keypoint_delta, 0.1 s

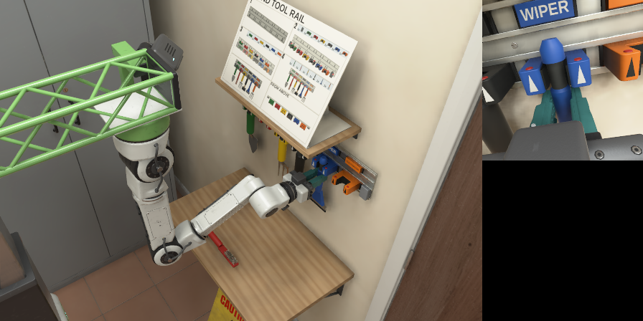R 256 1013 1038, 82 1 57, 57 0 -82, 23. Base. Camera 1375, 0 68 74, 100 0 0

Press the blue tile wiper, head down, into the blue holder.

R500500500488501518513501482 B500500500
